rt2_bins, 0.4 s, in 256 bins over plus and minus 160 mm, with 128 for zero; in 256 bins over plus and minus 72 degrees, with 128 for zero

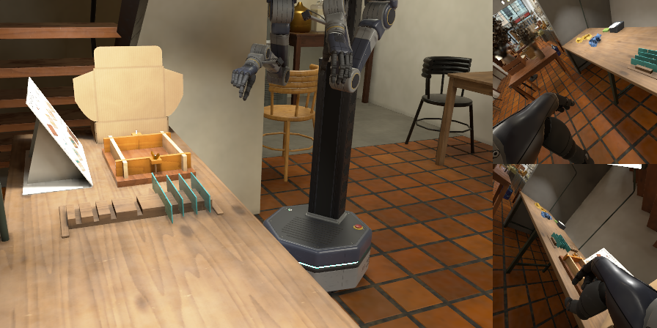R 456 -172 945, 41 2 -91, 90 12 41, 15, tips 15 26 124, 15 67 125, 6 43 74, -10 40 66, -22 39 60. L 553 198 1072, 9 -13 -99, -74 -67 2, 96, tips 15 12 123, 21 -106 124, 4 -106 125, -13 -107 122, -28 -104 102. Base. Camera 2041 747 1328, -82 -46 -34, -50 87 3

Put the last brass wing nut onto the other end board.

0 122 80 113 121 134 125 216 128 128 128 128 128 128 128 128 128 128 128 128 128 128 128 128 128 128 128 128 128 0 128 128 128 128 128 128 128 128 128 128 128 128 128 128 128 128 128 128
